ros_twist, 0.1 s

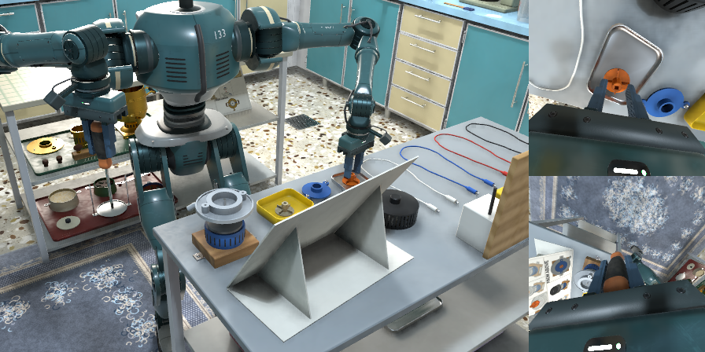R 471 -309 324, 0 0 -100, -68 -73 0, 29. L 321 394 40, 0 -1 -100, 33 -94 1, 33. Base. Camera 1437 -393 822, -78 35 -51, 40 92 2

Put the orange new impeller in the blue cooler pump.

right_twist: {linear: {x: 0.000, y: 0.000, z: 0.000}, angular: {x: 0.00, y: 0.00, z: 0.00}}
right_gripper: {position: 0.000}
left_twist: {linear: {x: 0.004, y: -0.002, z: -0.012}, angular: {x: 0.00, y: 0.00, z: 0.00}}
left_gripper: {position: 0.034}
cmd_vel: {linear: {x: 0.000, y: 0.000}, angular: {z: 0.00}}
